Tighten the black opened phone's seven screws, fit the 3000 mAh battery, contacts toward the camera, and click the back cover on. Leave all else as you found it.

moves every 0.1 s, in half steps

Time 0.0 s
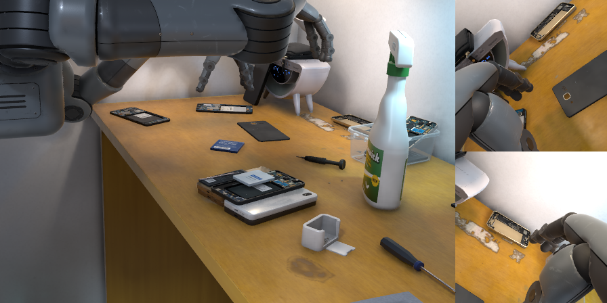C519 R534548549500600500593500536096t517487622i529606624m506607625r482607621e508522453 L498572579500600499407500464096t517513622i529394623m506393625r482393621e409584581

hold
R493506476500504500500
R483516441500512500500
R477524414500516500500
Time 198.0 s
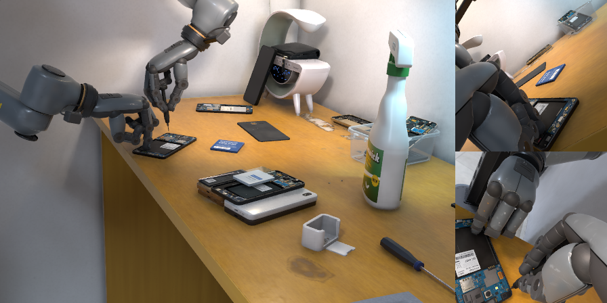C519 R468576543500600500403500478000t517538623i524553624m506556624r486543556e460495479 L461590522542588522422547458000t523456581i523461619m506456575r487460567e341536530

hold
hold
Rm500483490
hold
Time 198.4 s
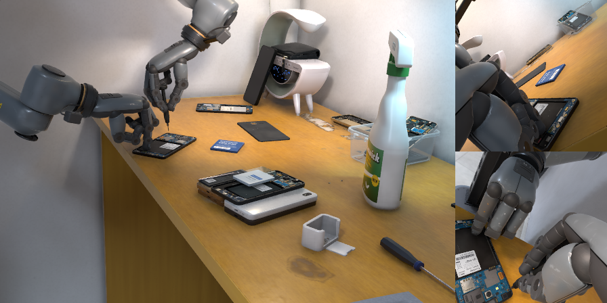C519 R468576543500600499403500478000t517538623i524553624m506556624r486543556e459495479 L461590522542588522422547458000t523456581i523461619m506456575r487460567e341536530

hold
hold
hold
hold
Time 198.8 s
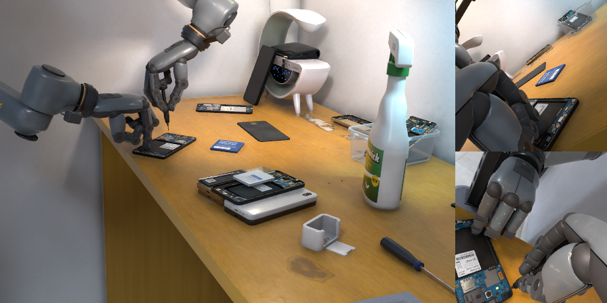C519 R468576543500600499403500478000t517538623i524553624m506556624r486543556e459495479 L461590522542588522422547458000t523456581i523462619m506456575r487460567e341536530

Li500504498
hold
hold
hold
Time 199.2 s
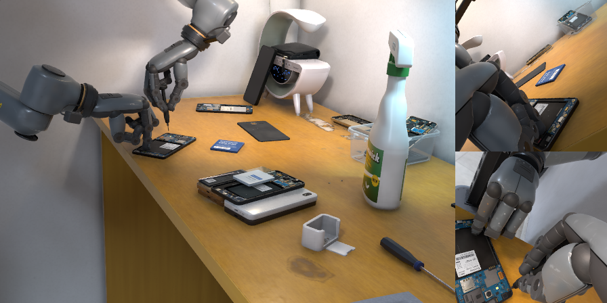C519 R468576543500600499403500478000t517538623i524553624m506556624r486543556e459495479 L461590521542588522422547458000t523456581i523462619m506456575r487460567e341536530

hold
hold
hold
Li500503498
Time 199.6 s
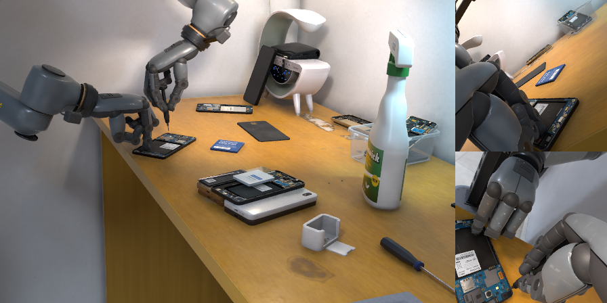C519 R468576543500600499403500478000t517538623i524553624m506556624r486543556e459495479 L461590521542588522422547458000t523456581i523462619m506456575r487460567e341536530

hold
hold
hold
hold
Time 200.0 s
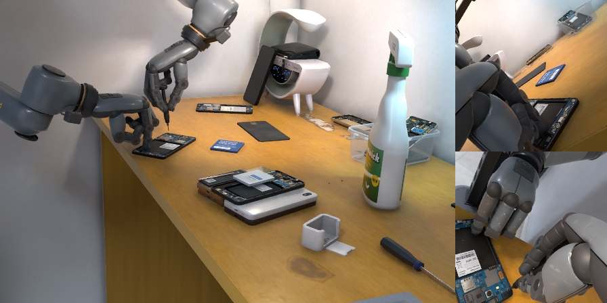C519 R468576543500600499403500478000t517538623i524553624m506556624r486543556e459495479 L461590522542588522422547458000t523456581i523462619m506456575r487460567e341536530

hold
hold
Li500503499
hold
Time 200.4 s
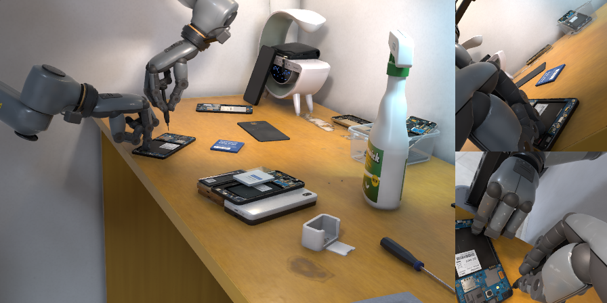C519 R468576543500600499403500478000t517538623i524553624m506556624r486543556e459495479 L461590521542588522422547458000t523456581i523462619m506456575r487460567e341536530

Li500503498
hold
Li500503498
hold
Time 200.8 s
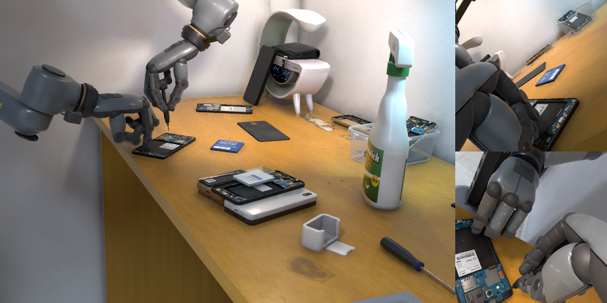C519 R468576543500600499403500478000t517538623i524553624m506556624r486543556e459495479 L461590522542588522422547458000t523456581i523462619m506456575r487460567e341536530

Li500503499
hold
hold
hold
